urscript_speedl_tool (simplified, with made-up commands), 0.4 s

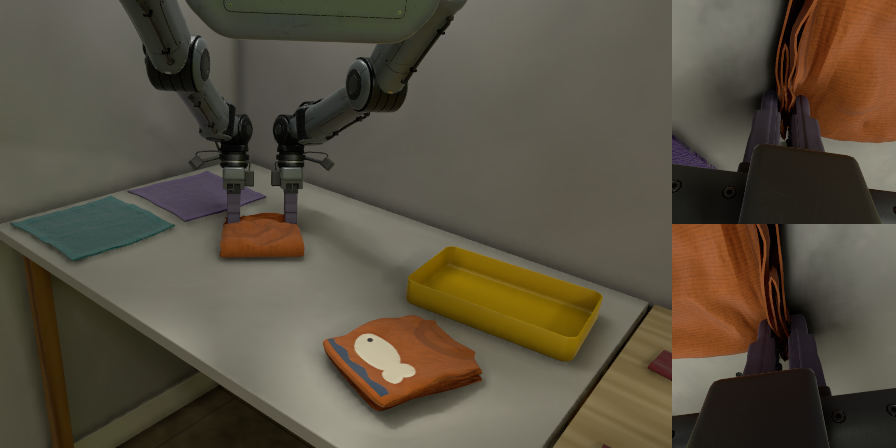R -72 594 1368, 4 96 -29, -13 30 95, 13. L -203 595 1348, 3 96 -29, 13 -29 -95, 12. Base. Camera 612, 2 40 92, 100 -6 0

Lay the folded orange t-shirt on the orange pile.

right: speedl(in_tool([0.000, -0.007, 0.002, 0.10, 0.01, 0.00]), a=5)
right: rq_move(239)
left: speedl(in_tool([0.001, 0.007, 0.005, -0.10, 0.01, 0.00]), a=5)
left: rq_move(238)
set_base([0.000, 0.000, 0.000])
